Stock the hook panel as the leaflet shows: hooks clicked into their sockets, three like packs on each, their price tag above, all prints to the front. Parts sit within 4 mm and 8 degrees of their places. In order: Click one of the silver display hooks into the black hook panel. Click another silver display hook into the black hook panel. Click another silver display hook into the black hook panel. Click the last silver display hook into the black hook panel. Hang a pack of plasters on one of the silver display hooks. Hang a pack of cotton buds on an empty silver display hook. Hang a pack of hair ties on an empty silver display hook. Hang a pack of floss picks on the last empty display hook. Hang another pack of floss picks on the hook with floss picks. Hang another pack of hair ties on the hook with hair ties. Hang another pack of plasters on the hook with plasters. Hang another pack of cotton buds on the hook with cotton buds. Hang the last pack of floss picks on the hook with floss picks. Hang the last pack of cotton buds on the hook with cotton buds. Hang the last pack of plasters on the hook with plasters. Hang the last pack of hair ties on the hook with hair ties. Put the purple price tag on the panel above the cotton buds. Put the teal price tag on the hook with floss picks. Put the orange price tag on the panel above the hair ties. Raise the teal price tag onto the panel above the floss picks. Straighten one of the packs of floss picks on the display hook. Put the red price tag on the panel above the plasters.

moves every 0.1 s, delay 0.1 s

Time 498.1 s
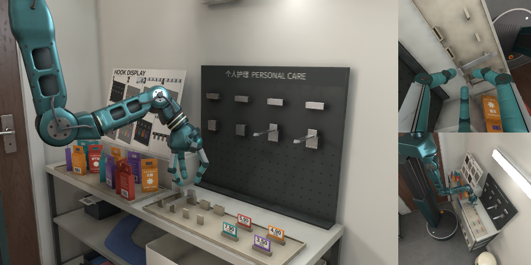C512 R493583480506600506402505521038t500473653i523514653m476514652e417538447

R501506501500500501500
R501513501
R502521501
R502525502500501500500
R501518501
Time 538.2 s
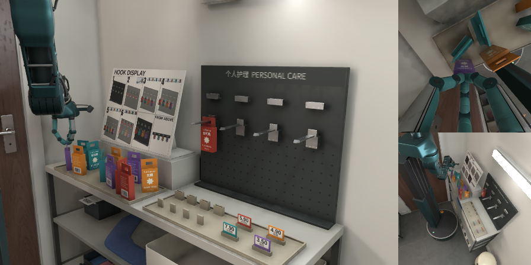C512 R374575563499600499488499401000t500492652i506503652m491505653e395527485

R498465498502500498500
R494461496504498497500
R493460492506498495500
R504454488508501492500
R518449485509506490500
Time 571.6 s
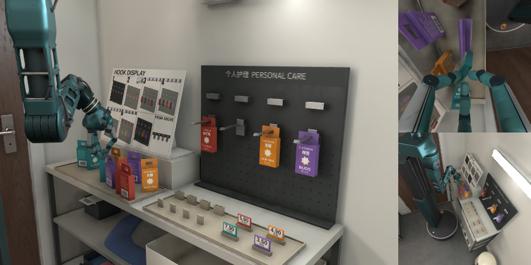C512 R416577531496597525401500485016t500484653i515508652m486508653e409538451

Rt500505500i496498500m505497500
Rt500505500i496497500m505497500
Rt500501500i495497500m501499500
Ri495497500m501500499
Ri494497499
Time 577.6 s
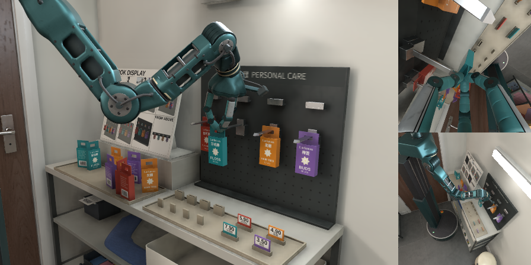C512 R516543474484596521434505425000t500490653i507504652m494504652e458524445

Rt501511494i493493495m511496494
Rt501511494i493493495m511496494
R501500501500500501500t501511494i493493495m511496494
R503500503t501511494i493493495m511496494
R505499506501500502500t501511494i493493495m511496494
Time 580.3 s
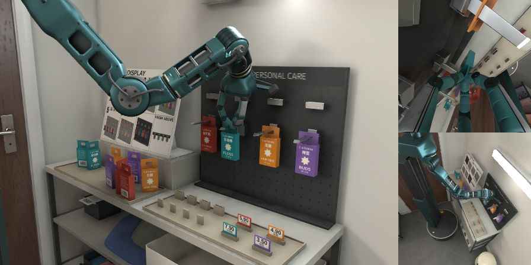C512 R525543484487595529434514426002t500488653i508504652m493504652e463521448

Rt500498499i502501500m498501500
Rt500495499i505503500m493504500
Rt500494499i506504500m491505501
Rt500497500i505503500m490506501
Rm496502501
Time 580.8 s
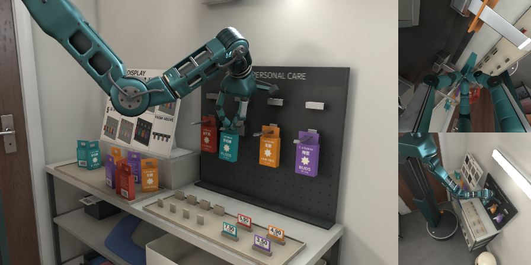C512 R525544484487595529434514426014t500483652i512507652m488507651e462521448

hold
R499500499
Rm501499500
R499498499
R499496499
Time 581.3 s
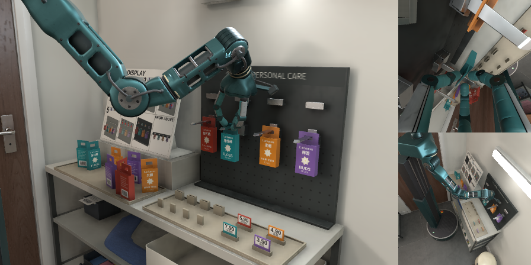C512 R525544484488595529434514426019t500482652i515509652m484509652e462521448

R500492499
R500490499499499499500t500503500i499499500m502499500
R499492499499495496500t500505500i497498500m504498500
R498496500500490493500t500505500m504498500
R497498498499483489500t500505500i496498500m504498500
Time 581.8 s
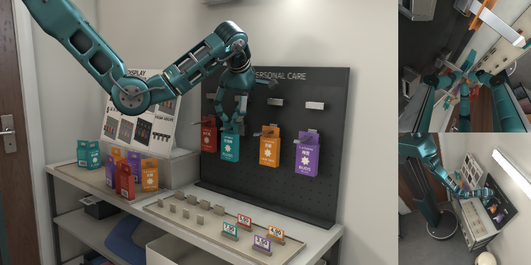C512 R525540484489595528437515424015t500484653i514508652m486508652e463520448

R496497497499477484500t500505500i496498500m504498500
R496497497499473479500t500505500i496498500m504498500
R495498497500470477500t500505500i496498500m504497500
R494500498500469476500t500505500i496498500m505497500
R494502499500470476500i496498500m505497500
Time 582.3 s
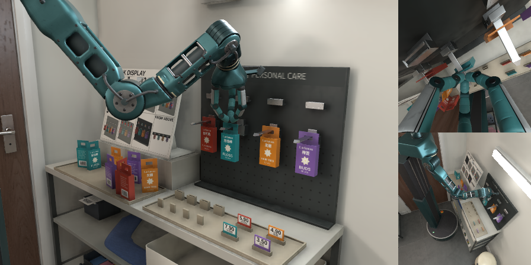C512 R523539482509596526481527406002t500492653i509505652m491505653e459523447

R494504501500475479500t500502499m503498499
R495504503500480483500t500506497i494497497m507496496
R496505503500486488500t500510495i490494494m511494493
R498507503500491493500t500512494i487493492m514492491
R501507503
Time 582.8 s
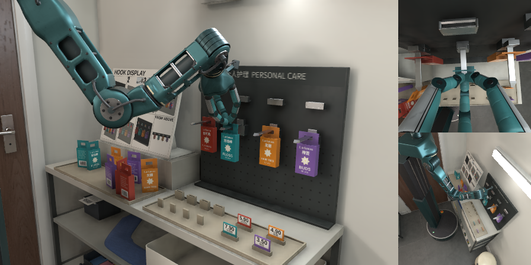C512 R521540483530589534531525408000t500493653i507504653m493504653e453527445

R503506504
R504503505500500500500
R505501506
R507500508
R509500509
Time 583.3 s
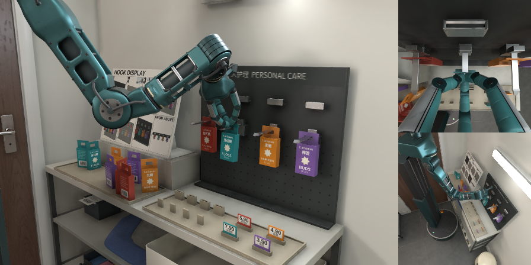C512 R522542486531588535536524410000t500494653i507504653m494504653e453527446

R510500510t500510495i490494494m511494493
R509500510t500507497i493496496m508496496
R507500508t500506497i494497497m507496496
R505500506
R503501504m507496496
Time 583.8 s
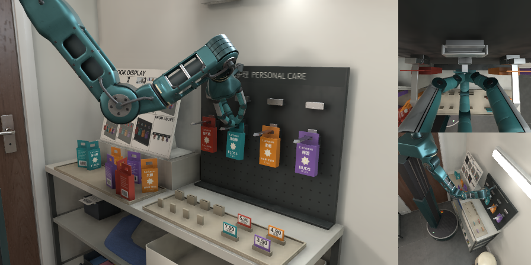C512 R527542490531588535535524409000t500493653i507504653m493504653e457525448

hold
Rt500507497i493496496
Rt500508496i492495495m509495495
Rt500509496i491495495m510494495
Rt500510495i490494494m511494494
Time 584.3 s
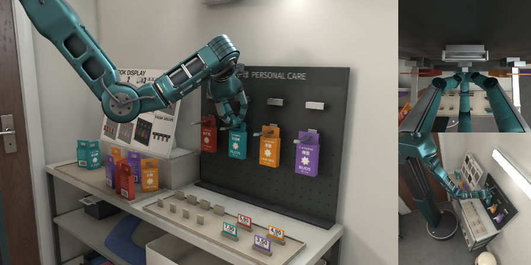C512 R528542491531588535535524409000t500493653i507504653m493504653e457524448

Rt500511494i489494493m512493492
R500499500i488493493m513493492
R497496497t500511494
R494492494502498498500i488493493
R490489493505493494500
R487487494508489489500t500510494i489494493m512493492
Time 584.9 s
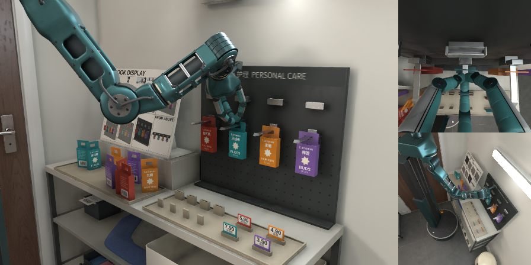C512 R526540490532587538538525411000t500494653i507504653m494504653e456525448

R486486498512485482500t500503497i495497496m505497496
R485484504515481477500t500492499i505503499m495503499
R483479511516480473500t500487500i511506500m489506500
R481476516515480470500t500488500
R479473520514481468500
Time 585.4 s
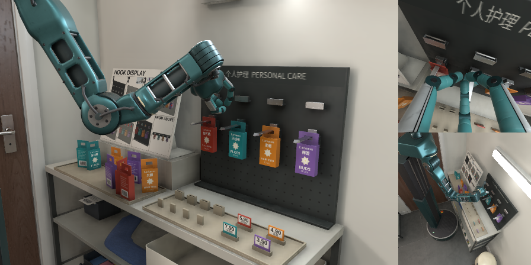C512 R518530493545558568572521434013t500484653i513507652m488507652e447530443

R477472523514481467500
R473472527513481466500
R470473529512482466500
R467474532511482466500
R463477534511482466500
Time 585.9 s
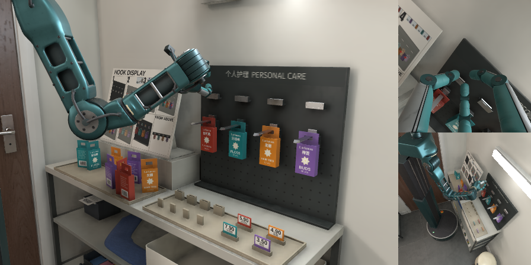C512 R503514507539511591591480464024t500480652i517510653m483510653e439534444

R459480535511482465500
R456483535510482465500
R452487535510482465500
R449491534510481466500
R447496532509480466500
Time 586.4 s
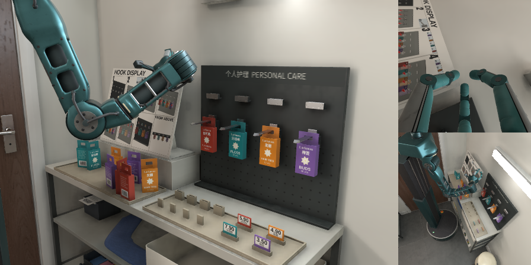C512 R479504526502478598570431483024t500480652i517510653m483510653e434535450

R445500531509480466500
R442505529509480466500
R441509527510480467500
R441514524510479467500
R442518521509478467500
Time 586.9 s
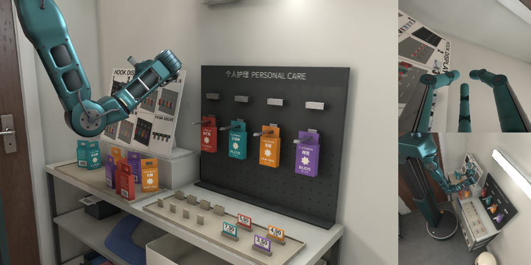C512 R447506541452476584522404485024t500480652i517510653m483510653e431535457

R443522519509478467500
R445526517509478467500
R448530514509478467500
R452532512509478468500
R456535510509478468500
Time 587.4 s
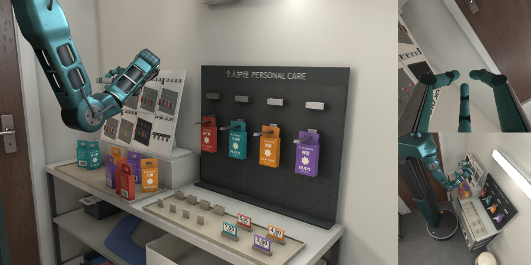C512 R416520550416505554473410466024t500480652i517510653m483510653e427534465

R460536509508478468500
R465537508508478468500
R469538507508477468500
R474538507508477468500
R479536507507477468500
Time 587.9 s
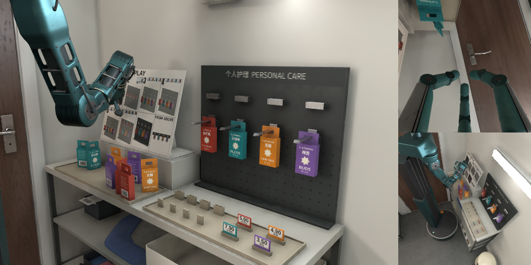C512 R396542554416551521449442437024t500480652i517510653m483510653e420533473

R485535507507478467500
R489533508507478467500
R495531509506478467500
R500528511506478468500
R504524512505479469500
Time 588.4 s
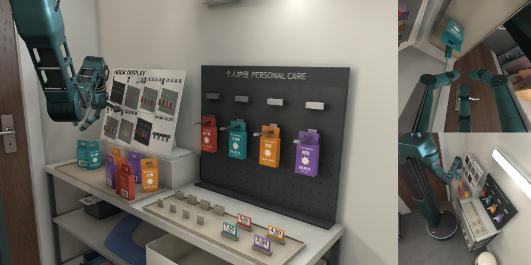C512 R392561558456590501458481411024t500480652i517510653m483510653e411531480

R506519511504481471500
R506513509503485476500
R505508507502489482500
R503504504502493490500
R501501502501497496500
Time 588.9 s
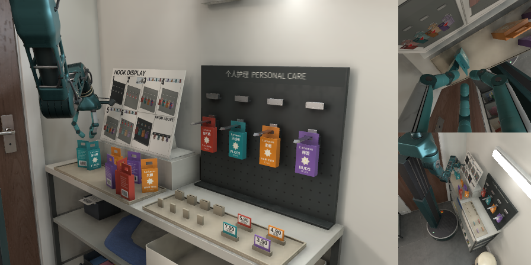C512 R395569563498600499482499402024t500480652i517510653m483510653e404529483

hold
R500500500500500500500
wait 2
R499504499
R498509499500501500500
R498514499
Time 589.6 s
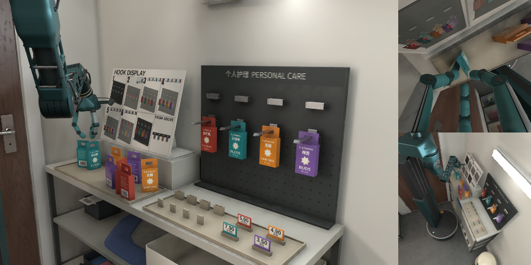C512 R396570563500600500483500401024t500480652i517510653m483510653e403529483

R498517499501501500500
R499513499
R499507500
hold
R500500500
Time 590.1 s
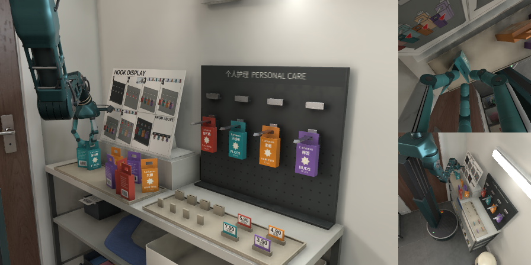C512 R395576563500600501482501402024t500480652i517510653m483510653e403530481

Rt500503500i497498500m503498500
Rt500505500i495497500m505497500
Rt500505500m505497500
Rt500505500i495497500m506497499
Rt500505500i495497500m506497499
Rt500505500i495497500m505497500
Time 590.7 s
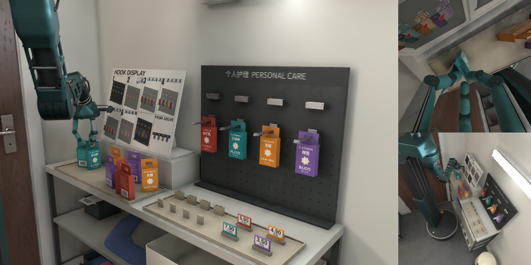C512 R395576563500600501482501402012t500485652i513507653m488507653e403530481

Rt500505500i495497500m504497500
Rt500505500i499500499m500500499
Rt500506500m500500499
Rt500502498i495497497m504498498
Rt500504497i489494495m509495496
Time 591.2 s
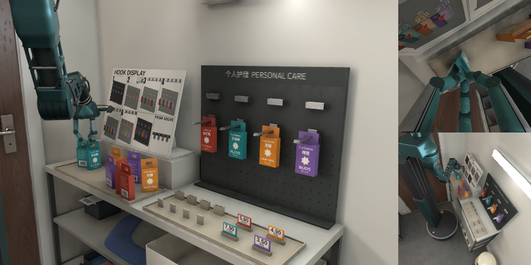C512 R395576563500600501482501402004t500492653i511506653m491505652e403530481

Rt500506496i485492493m512493494
Rt500508495i486492492
R500499500i486492492
R500491500m511494493
R500482500t500507496
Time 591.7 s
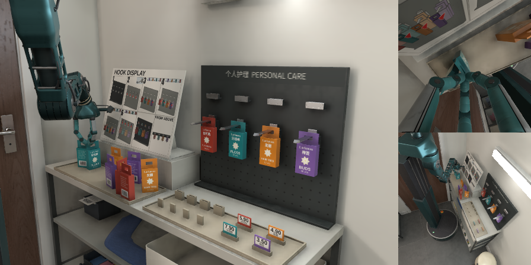C512 R395576563500600501482501402001t500492652i509505653m494504652e403530481

R500473499500500499500
R500467495500500497500
R500467487502500493500
R502469479503501490500
R513467471503506487500
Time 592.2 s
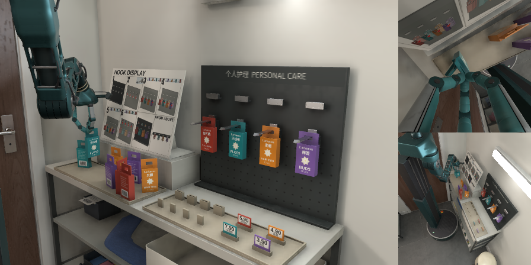C512 R395562561505600502482503402000t500492651i509505653m494504652e402529482

R528464465504512487500
R541466463503518489500
R550471464502521491500
R556478466501524493500
R560483466500525495500
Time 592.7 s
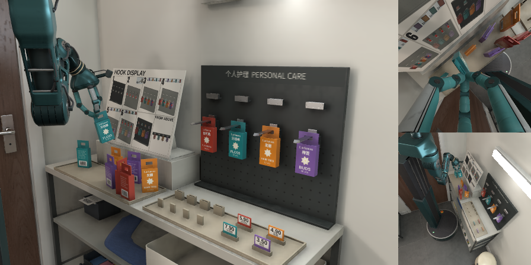C512 R411545543526597505461515409000t500492651i509505653m494504652e402533474

R561487466500526497500
R561490466500527498500
R561492464499528498500
R560494463499528499500
R559497461499527500500
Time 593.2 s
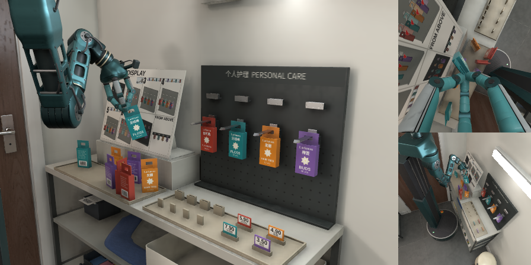C512 R443538524529595492424518437000t500492651i509505653m494504652e411534472

R559499460499527500500
R559500458499527501500
R558502457500526502500
R557504456501525503500
R557505455502523503500
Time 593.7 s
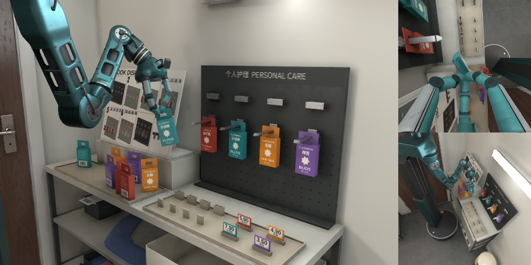C512 R473537502519596480403515480000t500492651i509505653m494504652e424533471

R557506456503521504500
R557508459506518505500
R554508469508513506500
R548508479510509506500
R535506489510505504500
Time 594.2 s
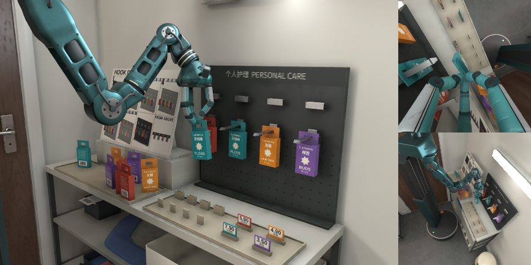C512 R502541482502599485401504516000t500492651i509505653m494504652e443529466

R522503497508502502500
R511501500
R504500500501500500500
hold
hold
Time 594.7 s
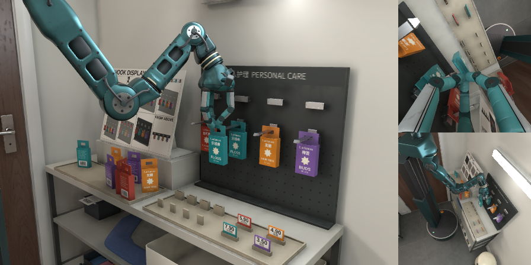C512 R512543479496600496402497520000t500492651i509505653m494504652e451526463

hold
R502500503
R505500507500501501500
R510500512
R514500516499500501500
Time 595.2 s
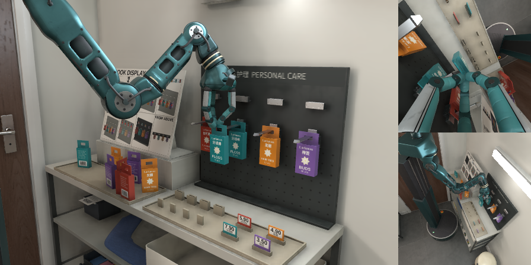C512 R514543481495600496402496521000t500492651i509505653m494504652e452525464

R517499519500500500500
R518500519
R515501516501500499500
R510500512501500499500
R505500507
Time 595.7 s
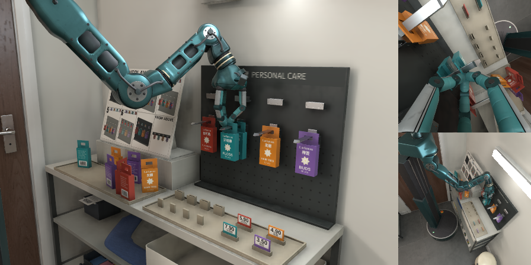C512 R522543491495600496402496521000t500492651i509505653m494504652e458519469

R502500502
hold
hold
R500500500
hold
hold
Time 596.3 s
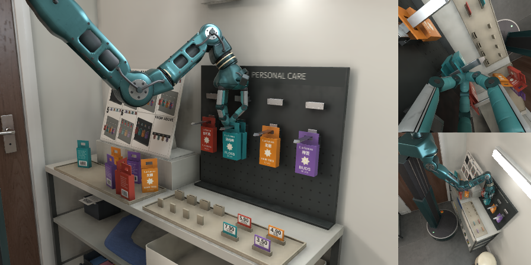C512 R523543492496600496402496521000t500492651i509505653m494504652e459518470

hold
R501500501
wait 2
Rt500503498i491495494m506497496
Rt500496500i500500498m497501499
Rt500491501i505503499m492505501
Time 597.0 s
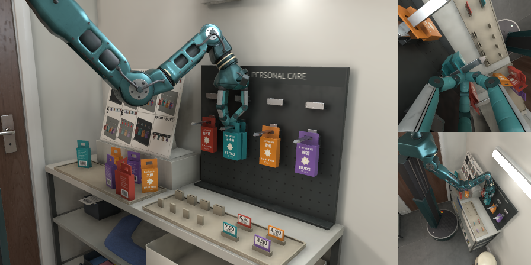C512 R524543492496600496402496521001t500492651i509505653m494504652e459518470

Rt500490501i506504499m491505501
Rt500491501i506503500m491505501
Rt500493501i503502500m496502500
hold
Rt500497501m501500500
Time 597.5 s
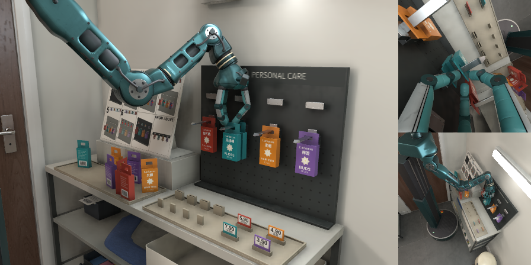C512 R523543492496600496402497521021t500481652i516509652m484509652e459518470

hold
R500500500
R500497500
R500493499t500499501
R498489497499500499500t500502500
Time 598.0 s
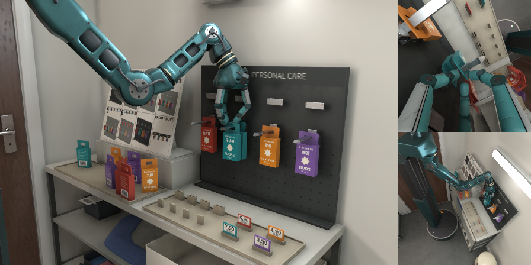C512 R523542492496600496402496521021t500479653i516509652m485509652e459518470

R493486495498499497500t500501500i502501501m498501501
R484485492496498494500
R474487491493497492500m498501500
R459492494491494490500
R445498499491489490500
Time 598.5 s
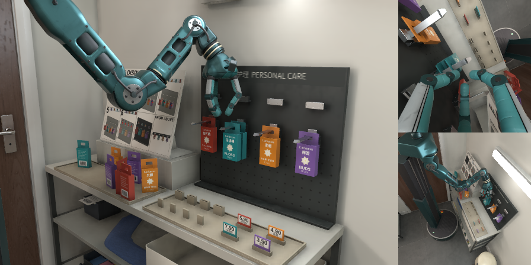C512 R515535488506599489402508517023t500480653i517510653m483510653e454521471

R437508507491484492500
R434518513491479494500
R437527518493474496500
R442534521494471498500
R447540522496469500500
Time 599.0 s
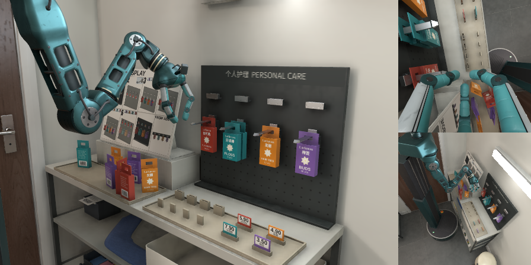C512 R483543494526595481405522479024t500480653i518510653m482510652e425535463

R451544522499468501500
R456546520503470503500
R461544518506475505500
R470535514508481506500
R480526510508487505500
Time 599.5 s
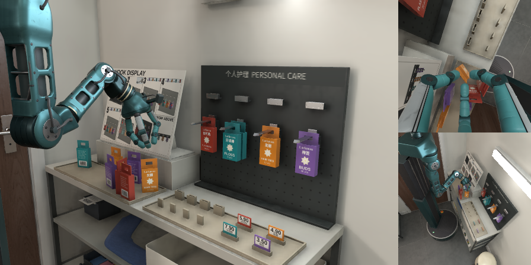C512 R460565505529596498427521435024t500480653i518510653m482510652e409539440

R489515506506494504500
R495507503503498502500
hold
hold
hold
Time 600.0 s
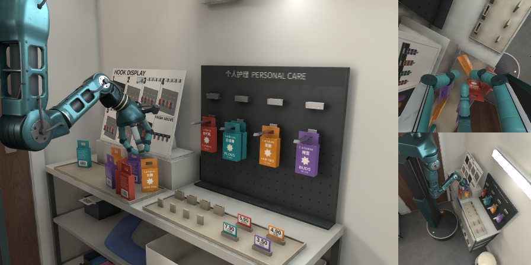C512 R456570507525596507432523430024t500480653i518510653m482510652e406538432

R501504499
R502508499501499500500
R503513500
R504516500
R503513500500500501500
R501507500
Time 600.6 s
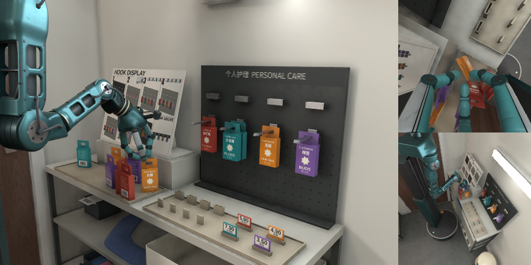C512 R457575507525596508432523430024t500480653i518510653m482510652e405538431

hold
hold
R500500500t500504500i497498500m502499500
Rt500506500i495497500m504498500
hold
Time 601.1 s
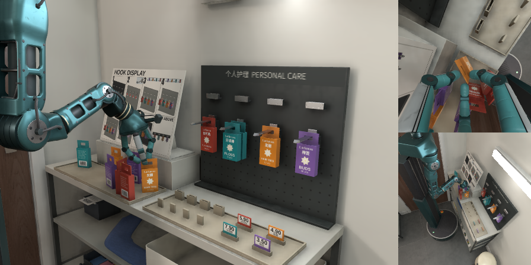C512 R457577507525597508432523430021t500482653i516509653m483510652e405538431

Rt500506499i495497499m504498500
Rt500506499i495497499m504498500
Rt500505500i495497500m504498500
Rt500504500i496498500m504497500
Rt500499500i500500499m505497500
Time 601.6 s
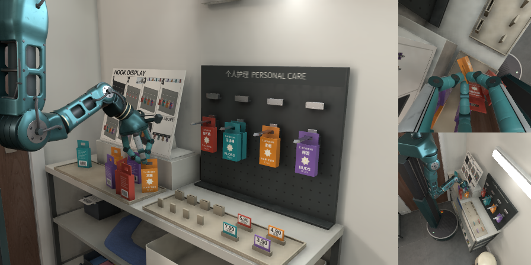C512 R457577507525597508432523430006t500490653i510506653m488507653e405538431

Rt500502498i496497497m504498497
Rt500506496i491495494m507496495
Rt500509496i487492493m508496494
Ri488493493
Rm506497497
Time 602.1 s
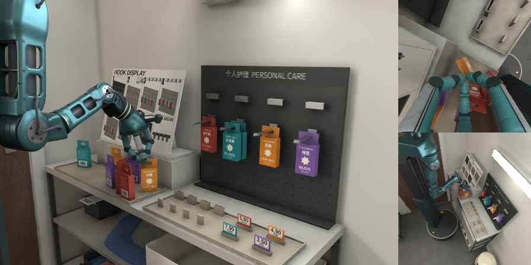C512 R457577507525597508432523430001t500493651i509505652m492504651e405538431

Rt500506497i489493494
Ri489493494
R500498500i489493494
R500491500i489492493
R501483500
R503475498499502500500i489492493m506497497
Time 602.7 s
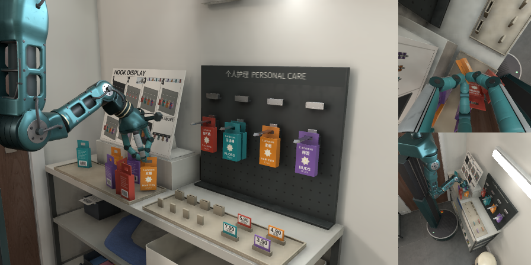C512 R457574507525597508432523430001t500493651i509505652m492504651e405538432

R506472494498505500500i489492493m506497497
R514478486496511501500i489492493m506498497
R524486477494517501500i489492493m506498497
R536486470494523500500t501506497i489492493m506498497
R545482464494528498500t501506497i489491493m506498497
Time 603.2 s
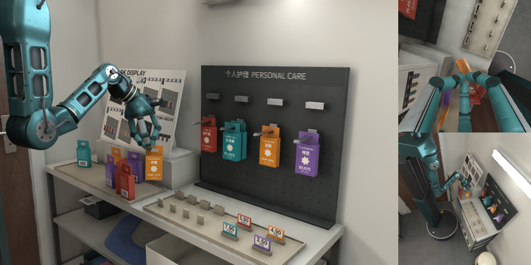C512 R465563499524597497420518443001t500493651i509505652m492504651e407539438

R550479461495530497500t501506497i489491493m506498497
R552477460496529497500t501506497i489491493m506498497
R553477460497527496500t501506496i489491493m506498497
R553477460498525496500t501506496i489491493m505498497
R554478461498522496500t501506497i489491493m505498498
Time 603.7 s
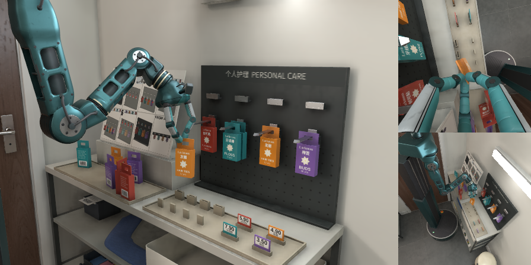C512 R492552478522595479403520489001t500493651i509505652m492504651e419538451

R556479463499519496500t501506497i489491493m505499498
R559482468500515498500t501507497i489491493m505499498
R560486474501511499500t501507496i489491492m505499497
R554492485503505500500t501507497i489491493m505499498
R544498496504500501500t501506497i489491493m505499498
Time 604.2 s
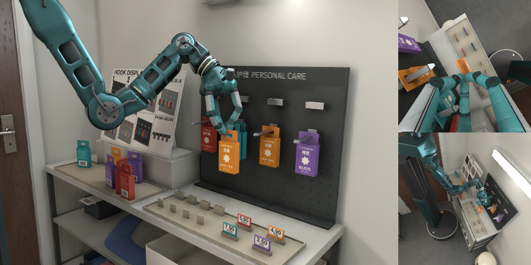C512 R522543461517595474404522518001t500493651i509505652m492505651e443531458

R530500501503499500500t501506497i489491493m505499498
R516500503502499500500t501507496i489490492m505499497
R506500503t501507497i489490493m505499498
R502500501501499499500t501507496i489490492m505499498
Rt501506496i489490492m504499498
